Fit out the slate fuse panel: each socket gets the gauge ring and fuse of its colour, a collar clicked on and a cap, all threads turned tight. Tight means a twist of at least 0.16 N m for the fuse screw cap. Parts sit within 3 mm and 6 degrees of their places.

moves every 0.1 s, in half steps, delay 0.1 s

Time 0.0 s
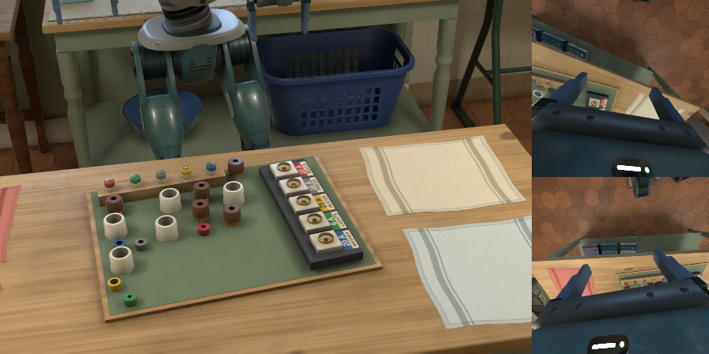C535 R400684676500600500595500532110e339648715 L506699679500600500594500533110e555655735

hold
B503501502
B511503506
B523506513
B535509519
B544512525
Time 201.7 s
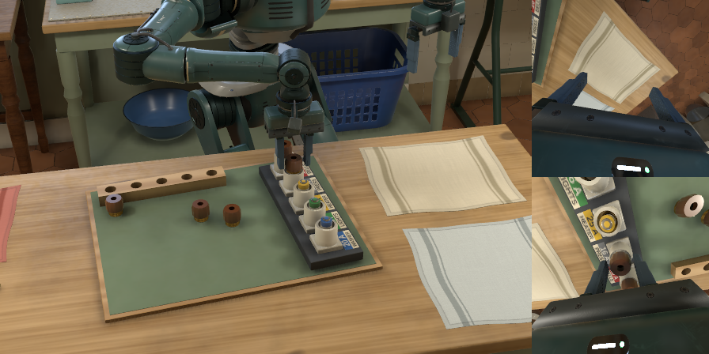C535 R511735602499600499408499462044e437678610 L586699642500600500581500559110e616654710

R500498500500394500500
R500500500500394500500
R500500500500394500500
R500500500502394500500e498496502
R500500500502392500500
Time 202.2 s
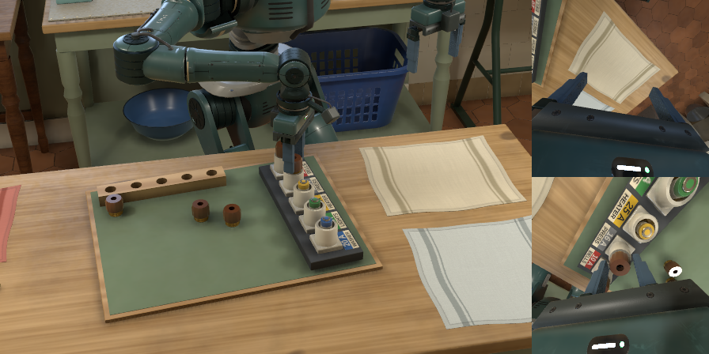C535 R511735602499600499470499405044e437678610 L586699642500600500581500559110e616654710

R500500500500394500500
R500500500500392500500
R500500500500394500500
R500500500500394500500e500498500
R500500500500394500500
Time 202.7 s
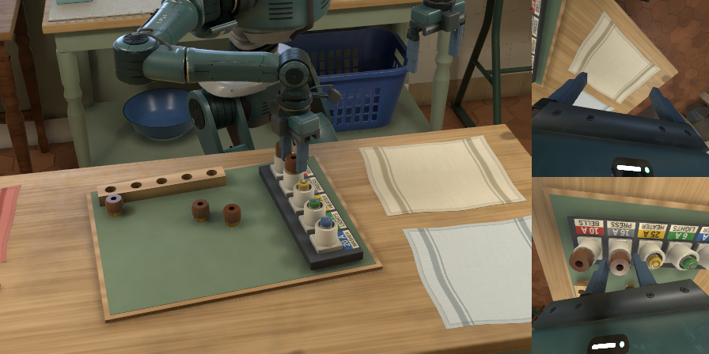C535 R511735602499600499562500421044e437678610 L586699642500600500581500559110e616654710

R500500500502394500500
R500500500502394500500
R500500500500394500500e500496500 Le498500500
R498500500500394500500
R500500500500394500500
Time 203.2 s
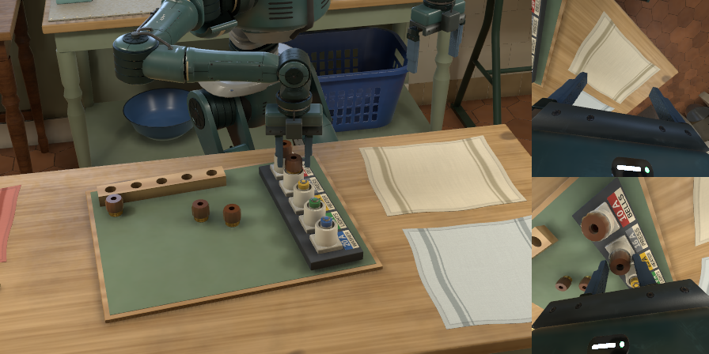C535 R511735602499600499600501506044e437678610 L586699642500600500581500559110e616654710

R500500500500394500500
R500500500500396500500
R500500500500416500500e502496500
R500500500500444500500
R500500500500470500500
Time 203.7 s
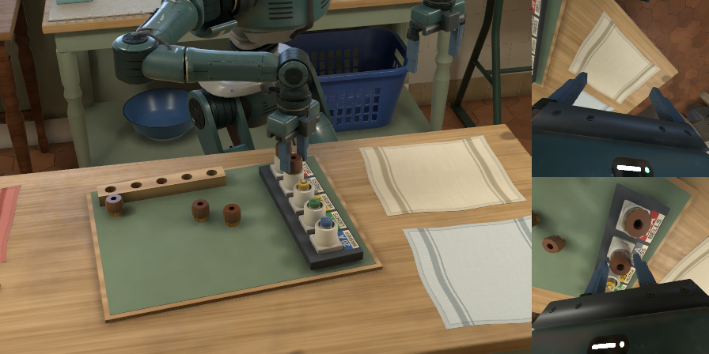C535 R511735603499600499561501579044e437678610 L586698642500600500581500559110e616654710

hold
hold
hold
R500500500500500500460
R500500500500500500460
R500500500500500500460
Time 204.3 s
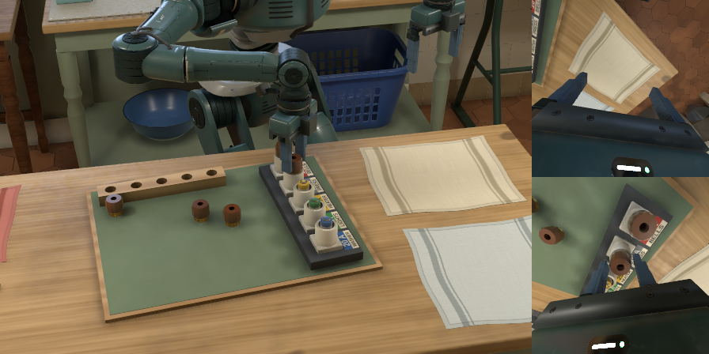C535 R511735603499600499554501584041e437677610 L586699642500600500581500559110e616654710

R500500498
hold
hold
R500500498500510500500
R500500498500528500500
R500500498500556500500
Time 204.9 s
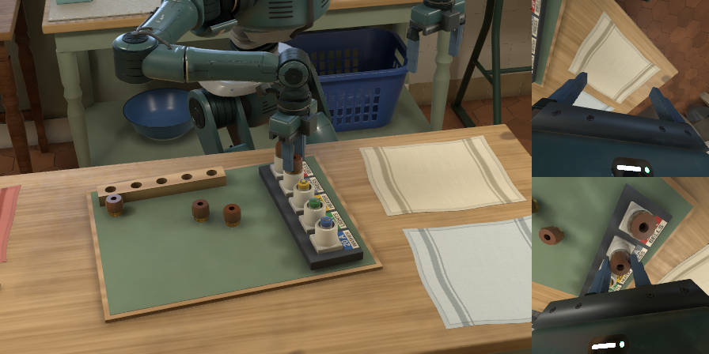C535 R511735603499600499556501583034e437677610 L586699642500600500581500559110e616654710

R500500498500586500500
R500500498500604500500
R500500498500614500500e502494500 Le498500500
R500500498500616500500
R500500498500614500500
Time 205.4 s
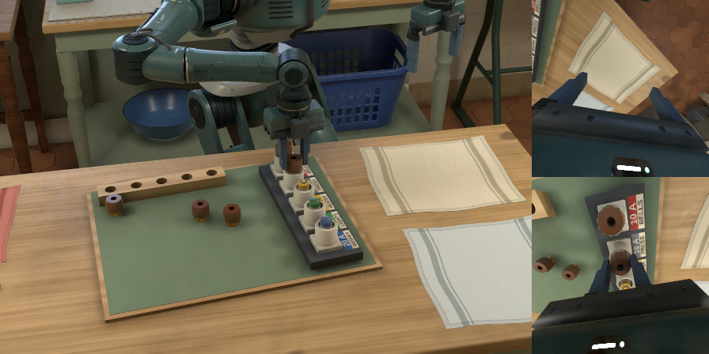C535 R511735603499600499598501522034e437678610 L586699642500600500581500559110e616654710

R500500498500616500500
R500500498500614500500
R500500498498614502500e502496500
R500500498498616502500
R500500498500616500500
